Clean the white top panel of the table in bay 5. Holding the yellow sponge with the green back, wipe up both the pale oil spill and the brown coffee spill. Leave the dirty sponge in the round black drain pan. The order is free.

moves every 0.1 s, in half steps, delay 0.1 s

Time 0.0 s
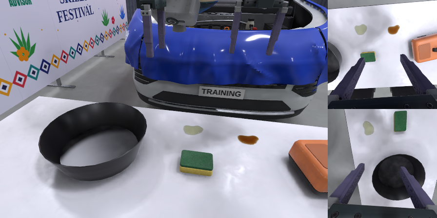C533 R495541388503600499467500405080e441487408 L556540379500600500598500482080e606493399

hold
R483502497500506500500 L497502499502492504500
R456506494500516500500 L494504496506478508500
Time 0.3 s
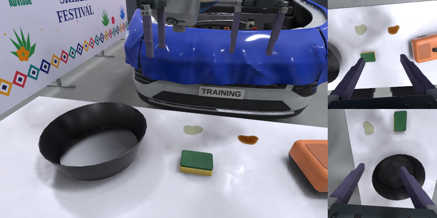C533 R494542387503600499466500406080e440487408 L556540379499600500599501483080e606493399

R427510489500526500500 L489506496508462514500
R408514486500534500500 L487508495511450515500
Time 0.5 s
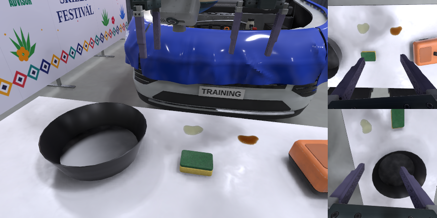C533 R487542386503600498458500409080e435488411 L555541379495600503600506495080e607494400

R398514487500538500500 L484508494513444518500
R393514491501540502500 L483508490512442521500
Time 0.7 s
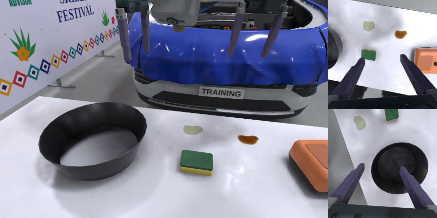C533 R477544385503600498447500415080e428489417 L553541378488599506598511515080e608495401

R394514497501540502500 L483508490512442521500
R395516505501540502500 L484508489513442520500
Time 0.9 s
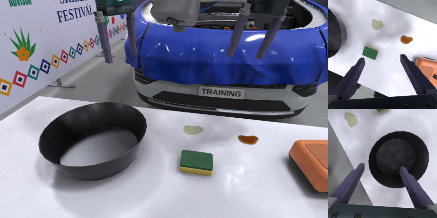C533 R469545384503600498438500422080e425489419 L552542377481598506594516531080e609495402

R394514512500540500500 L484508489513440520500
R395514521500538500500 L484508489513440520500
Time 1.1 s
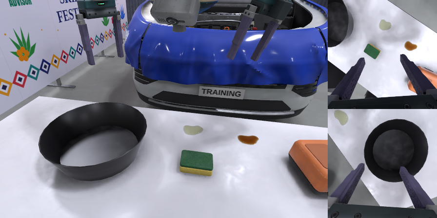C533 R456547385503600498425500434080e418491429 L550543376471596506581521555080e611496405

R396512527499538503500 L484508488512442521500
R399508534499540503500 L484508488512442521500
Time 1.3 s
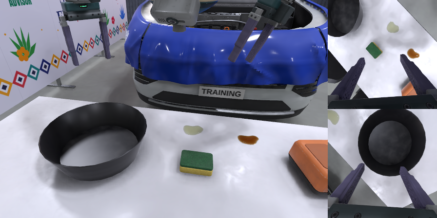C533 R445548388502600497417500444080e413491437 L548544375463593503566524571080e613497407

R404504541501540502500 L484508488513442520500
R405502547501540502500 L485508487513442520500
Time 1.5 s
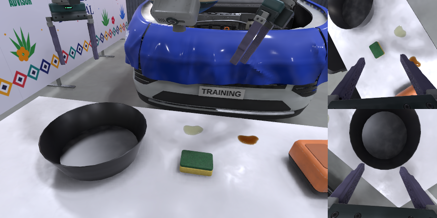C533 R435549392502600496410500457080e411491444 L547545373457590499549524584080e615497410

R408502554501540502500 L487508486513440520500
R413502561501538502500 L487506486511442519500
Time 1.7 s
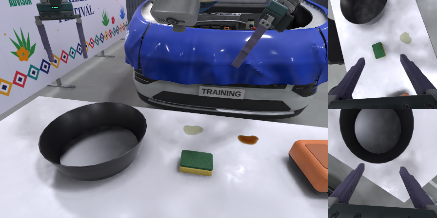C533 R428549396501600496406500466080e409491448 L546545372452588495534523591080e616497411

R416500566501540502500 L486506484512440521500
R422500570500540500500 L486508484513442520500
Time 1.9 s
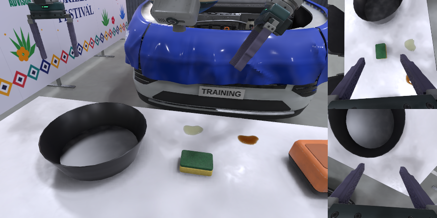C533 R419549402501600496402500480080e408490457 L544546371448585488512521597080e617497413

R428500574500538500500 L489508485513442520500
R433500576501536502500 L489508485513440520500
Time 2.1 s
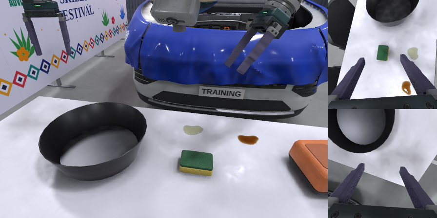C533 R409549411500600496400500497080e408489469 L543547369445581479485515598080e619497416

R444500567503532501500 L490506487511442519500
R456500553502526499500e509500544 L491506484511446519500
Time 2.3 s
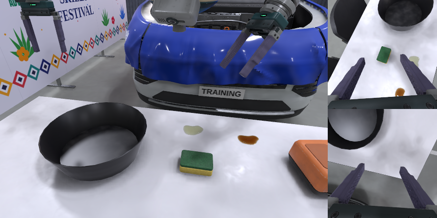C533 R403549418500600496400500509080e410488476 L541548367444578471465510593080e620497418

R472500535500516500500e508504527 L492506488509456516500e501500502
L496506491508466512500
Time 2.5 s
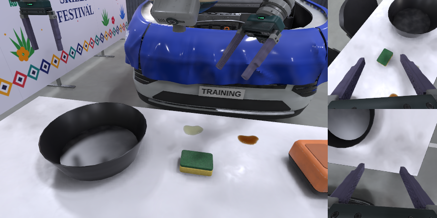C533 R400549422500600496401500514080e410488478 L541548366445576466453505588080e620497418

L497502493506478508500
hold
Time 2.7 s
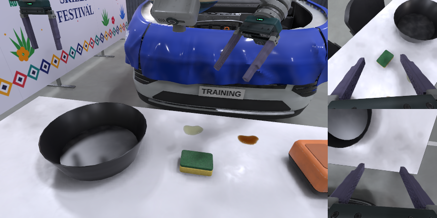C533 R400549423499600496401500516080e411489480 L540549365446575461442501582080e620497418

R500500500
hold
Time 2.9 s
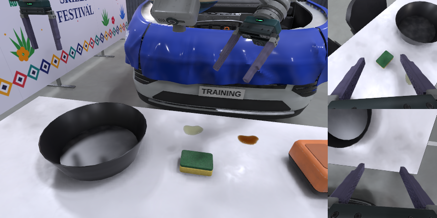C533 R400549423499600496401500516080e411489479 L540549365446575461442500581080e619497418

hold
E503501
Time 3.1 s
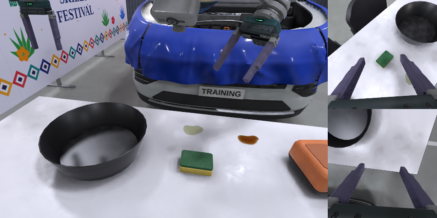C533 R400549423499600496401500516080e411489479 L540549365446575461442500581080e619497418

E522507
E551517
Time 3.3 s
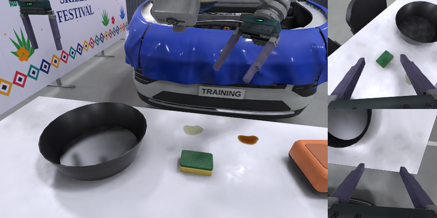C533 R400549423499600496401500516080e411489479 L540549365446575461442500581080e619497418

E579527
E590531
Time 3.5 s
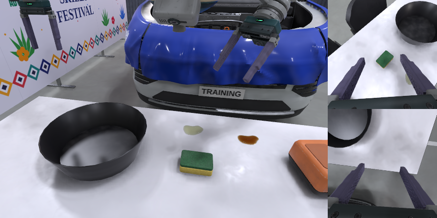C533 R400549423499600496401500516080e411489479 L540549365446575461442500581080e620497418

E579527
hold
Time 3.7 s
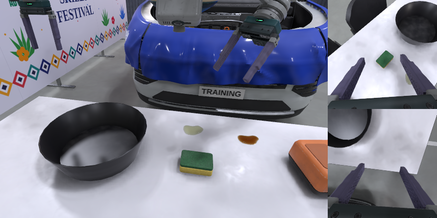C533 R400549423499600496401500516080e411489479 L540549365446575461442500581080e620497418

hold
hold
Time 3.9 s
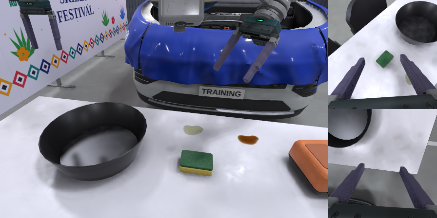C533 R400549423499600496401500516080e411489479 L540549365446575461442500581080e620497418

hold
hold
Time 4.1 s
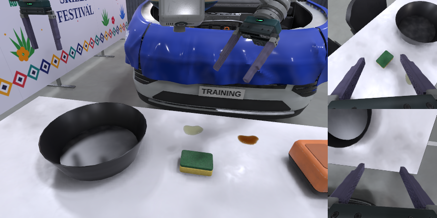C533 R400549423499600496401500516080e411489479 L540549365446575461442500581080e620497418

hold
hold
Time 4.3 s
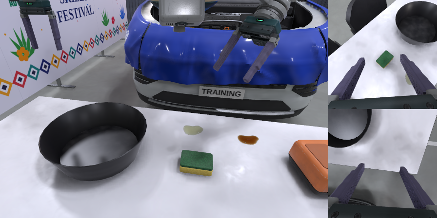C533 R400549423499600496401500516080e411489479 L540549365446575461442500581080e620497418

R500502500
R500508500e500508498 L500506500e500508500
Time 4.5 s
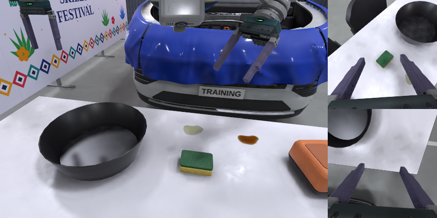C533 R400549423499600496401500516080e411489479 L540549365446575461442500581080e620497418

R500518500e500520498 L500518500e500518500
R500530500e500532498 L500532500e500532500
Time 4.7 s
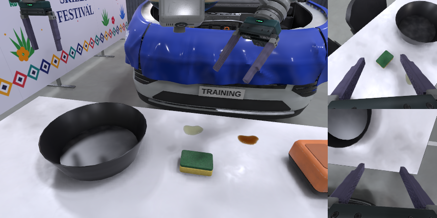C533 R400551423499600496401500516080e411490479 L540551365446575461442500581080e619499418

R500542500e500540498 L500542500e500540500
R500554500e500546498 L500552500e500548500
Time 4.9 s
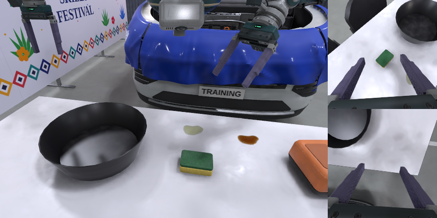C533 R400555423499600496401500516080e411494479 L540555365446575461442500581080e619503418

R500558500e500548498 L500558500e500552500
R500556500e500548500 L500556500e500552500
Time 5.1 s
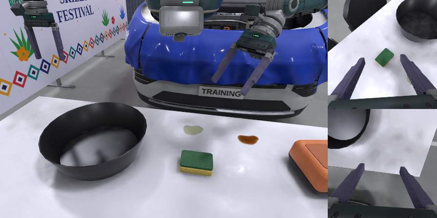C533 R400559422499600496401500516080e410497479 L540559365446575461442500581080e619505418

R500548500e500548500 L500548500e500548500
R500548500e500548500 L500548500e500548500
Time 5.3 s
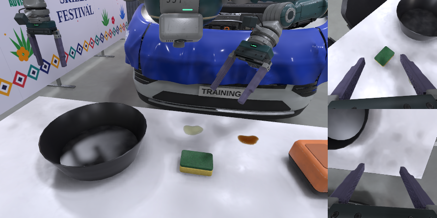C533 R400565423499600497401500516080e410501479 L540565365446575461442500581080e619511417

R500548500e500548500 L500548500e500548500
R500546500e500548500 L500548500e500546500
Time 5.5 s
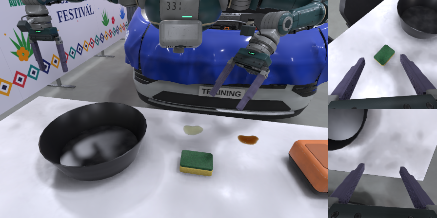C533 R400571422499600496401500516080e410509479 L540571365446575461442500581080e619518417

R500542500e500546500 L500542500e500544500
R500542500e500544500 L500542500e500544500
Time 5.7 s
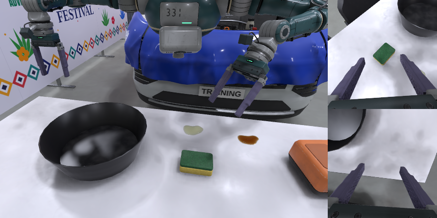C533 R400574422499600496401500516080e410511479 L540574365446575461442500581080e619520417

R500542500e500544500 L500542500e500544500
R500546500e500544500 L500546500e500544500
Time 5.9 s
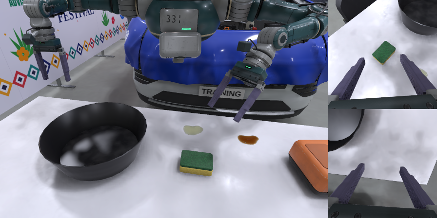C533 R400579422499600496401500516080e410516479 L540579365446575461442500581080e619525417

R500544500e500544500 L500544500e500542500
R500542500e500542500 L500542500e500542500
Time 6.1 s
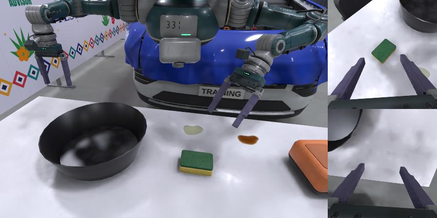C533 R400583423499600496401500516080e410520479 L540583365446575461442500581080e619529417

R500540500e500542500 L500540500e500542500
R500542500e500542500 L500540500e502544502
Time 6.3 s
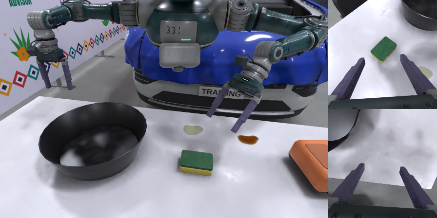C533 R400589422499600496401500516080e410527479 L540588365446575461442500581080e619536417

R500538500e500544500 L500538500e502542502
R500530500e500540500 L502532500e502536502
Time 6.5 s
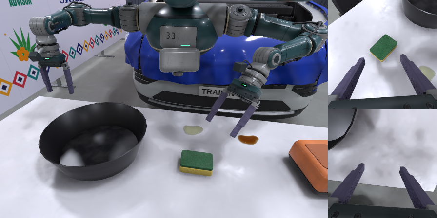C533 R400592422499600496401500516080e410529479 L540592365446575461442500581080e619538417

R500518500e500528500 L500518500e502524500
L500508500
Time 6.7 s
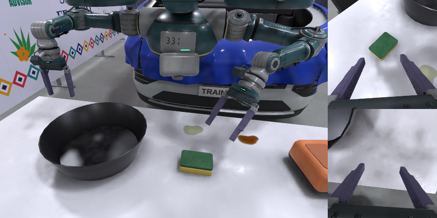C533 R400595422499600496401500516080e411534479 L540595365446575461442500581080e620543418

hold
hold
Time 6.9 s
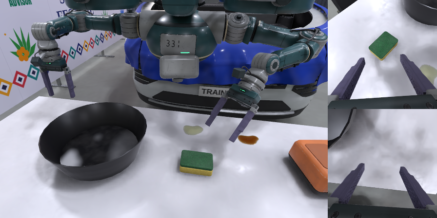C533 R400595422499600496401500516080e411535479 L540595365446575461442500581080e620543418

hold
hold
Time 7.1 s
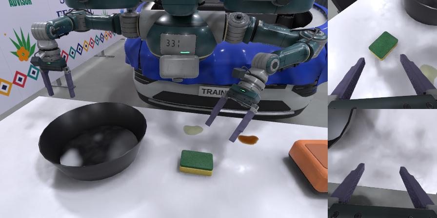C533 R400595422499600496401500516080e411535479 L540595365446575461442500581080e619543418

L480516510
L460534521500502500500
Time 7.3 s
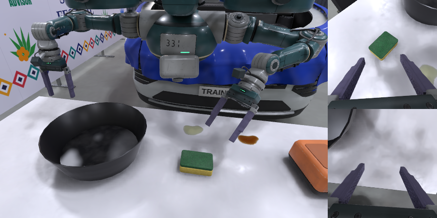C533 R400595422499600496401500516080e410535479 L539596366446575461442500581080e619544417

L439552533500504500500
L431560537500506500500
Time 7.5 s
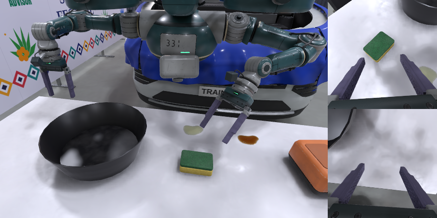C533 R400595422499600496401500516080e411535479 L533601369446575462443500582080e616548414

L427562541498506500500
L429560539498506500500
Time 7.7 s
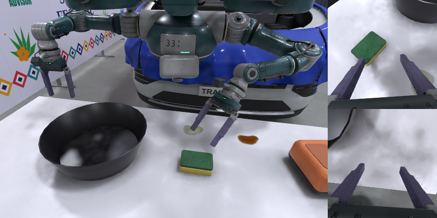C533 R400595422499600496401500516080e410535479 L526607373445575463445500583080e612555410

L435552529500504500500
L444542515500504500500
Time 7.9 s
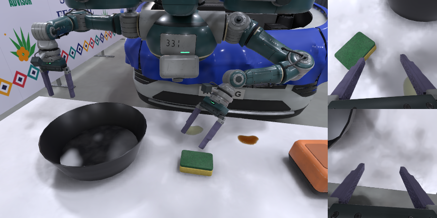C533 R400595422499600496401500516080e410535479 L521611375444575464446500584080e609559409

L454526493
L463510471
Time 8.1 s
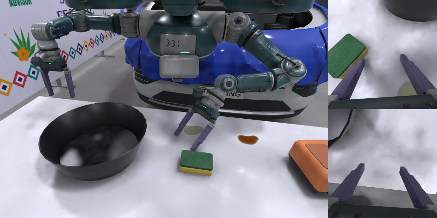C533 R400595422499600496401500516080e410535479 L515615376444575464447500585080e604564407

L469502455
L473498450
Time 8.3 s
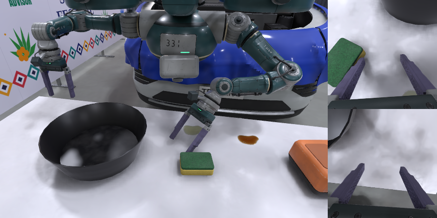C533 R400595422499600496401500516080e411535479 L511616372444575465447500585080e599567404

L483494454
L493484462
